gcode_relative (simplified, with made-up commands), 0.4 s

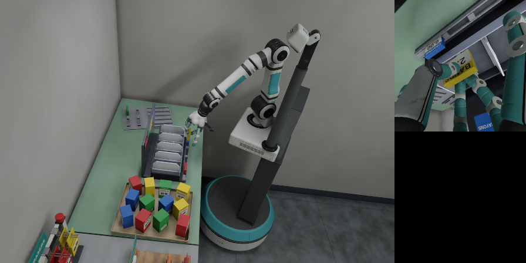R 378 297 160, 31 14 -94, 85 41 34, 11, tips 0 -15 147, 90 -29 145, 8 10 147, -8 11 146, -89 -29 145. Base. Camera -79 1442 1228, 26 -71 -65, -89 -44 13

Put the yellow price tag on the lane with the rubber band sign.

G91 G1 X-16.9 Y14.2 Z-68.5 A0.2 B0.1 C-1.5 S0.0
